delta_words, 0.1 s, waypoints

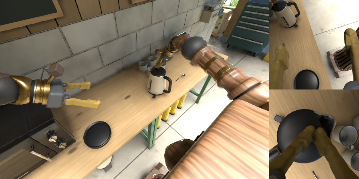R 137 551 748, -47 88 7, 2 -6 100, 0. L -165 304 271, 73 57 38, 52 -9 -85, 100. Camera 793, -4 73 68, 100 6 0

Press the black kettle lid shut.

R left 1 down 13 away 1 cw 1 L left 2 away 4 tipaway 0
